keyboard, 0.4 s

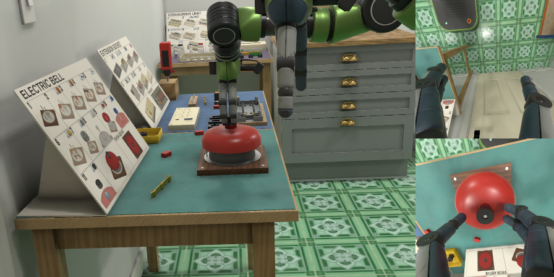R 39 308 1179, 0 100 0, -13 0 -99, 66, tips 0 -42 145, 12 41 146, -12 40 147. L 99 140 637, 0 100 0, -22 0 -98, 126, tips 0 75 145, 12 -74 147, -12 -74 147. Base. Camera 1255, -2 30 95, 100 6 0

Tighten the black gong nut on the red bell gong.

R> d4 r31 s1 q1 x1
